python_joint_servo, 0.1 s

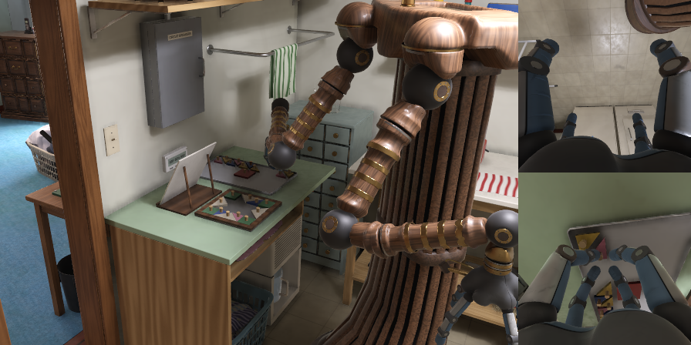R joints -3 35 98 114 -36 -105 -103, 228 -663 63, 0 1 -100, 100 -9 0, 30, tips 0 -25 178, 25 0 179, 0 25 179, -25 0 179. L joints 10 38 103 129 -41 -114 -45, 79 622 137, 0 0 -100, 0 -100 0, 195, tips 0 110 179, 110 0 179, 0 -110 179, -110 0 179. Torso joints 564. Base. Camera 823 1430 959, -21 -89 -39, -97 23 1
right.servo_j([-0.049, 0.603, 1.718, 1.988, -0.625, -1.839, -1.798])
right.gripper.move(0.030)
right.move_thumb(0.000, -0.025, 0.178)
right.move_index(0.025, 0.000, 0.179)
right.move_middle(0.000, 0.025, 0.179)
right.move_ring(-0.025, 0.000, 0.179)
left.servo_j([0.175, 0.661, 1.797, 2.260, -0.711, -1.981, -0.787])
left.gripper.move(0.195)
left.move_thumb(0.000, 0.110, 0.179)
left.move_index(0.110, 0.000, 0.179)
left.move_middle(0.000, -0.110, 0.179)
left.move_ring(-0.110, 0.000, 0.179)
torso.move(0.564)
base.move(0.000, 0.000, 0.000)

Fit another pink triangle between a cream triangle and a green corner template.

right.servo_j([-0.029, 0.586, 1.709, 1.974, -0.600, -1.830, -1.831])
right.gripper.move(0.031)
right.move_index(0.025, 0.000, 0.178)
right.move_middle(0.000, 0.026, 0.179)
right.move_ring(-0.026, 0.000, 0.179)
left.servo_j([0.174, 0.661, 1.796, 2.261, -0.712, -1.981, -0.786])
